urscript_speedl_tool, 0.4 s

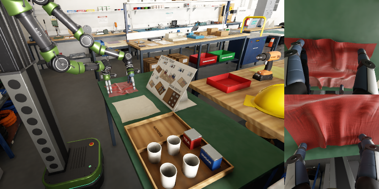R -316 564 1179, 0 100 0, 35 0 -94, 126, tips 0 -76 145, 12 76 146, -12 77 146. L -118 564 1239, 0 100 1, 34 0 -94, 126, tips 0 79 144, 12 -76 146, -12 -79 146. Base. Camera 579, -2 47 88, 100 4 0

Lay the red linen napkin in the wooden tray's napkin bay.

speedl(in_tool([-0.010, 0.003, -0.001, 0.00, 0.00, 0.00]), a=5) # right
rq_move(17) # right
set_thumb([0.000, 0.000, 0.000]) # right
set_index([0.000, -0.003, 0.001]) # right
set_middle([0.000, -0.003, 0.001]) # right
speedl(in_tool([0.002, 0.000, -0.002, 0.00, 0.00, 0.00]), a=5) # left
rq_move(10) # left
set_thumb([0.000, -0.007, 0.001]) # left
set_index([0.000, 0.007, 0.002]) # left
set_middle([0.000, 0.005, -0.006]) # left
set_base([0.000, 0.000, 0.000])
